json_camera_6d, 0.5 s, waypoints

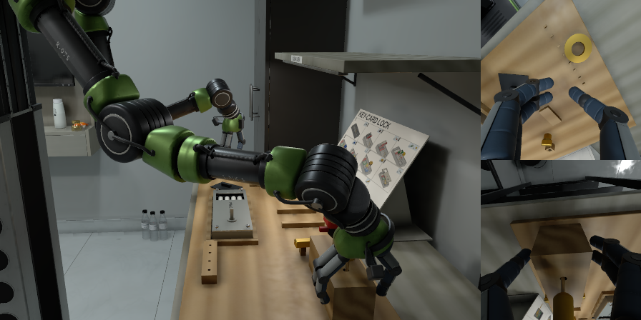R 188 218 683, -1 86 50, -100 2 -6, 82, tips 0 -51 145, 12 49 147, -12 49 146. L -24 -15 1422, 0 96 28, 61 -22 76, 21, tips 0 20 145, 12 -19 146, -12 -19 146. Base. Camera 465, 0 -96 -27
{"right": {"position": [0.188, 0.218, 0.683], "rotation": [0.061, 0.504, -0.862, -0.998, 0.022, -0.058], "gripper": 0.082, "thumb": [0.000, -0.051, 0.145], "index": [0.012, 0.049, 0.147], "middle": [-0.012, 0.049, 0.146]}, "left": {"position": [-0.024, -0.015, 1.422], "rotation": [-0.790, -0.166, 0.591, 0.614, -0.221, 0.758], "gripper": 0.021, "thumb": [0.000, 0.020, 0.145], "index": [0.012, -0.019, 0.146], "middle": [-0.012, -0.019, 0.146]}, "base": [0.000, 0.000, 0.000]}

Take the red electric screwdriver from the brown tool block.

{"right": {"position": [0.174, 0.190, 0.626], "rotation": [0.060, 0.504, -0.862, -0.998, 0.022, -0.056], "gripper": 0.082, "thumb": [0.000, -0.050, 0.145], "index": [0.012, 0.049, 0.147], "middle": [-0.012, 0.049, 0.146]}, "left": {"position": [-0.024, -0.015, 1.423], "rotation": [-0.790, -0.166, 0.591, 0.614, -0.220, 0.758], "gripper": 0.021, "thumb": [0.000, 0.020, 0.146], "index": [0.012, -0.019, 0.147], "middle": [-0.012, -0.019, 0.147]}, "base": [0.000, 0.000, 0.000]}
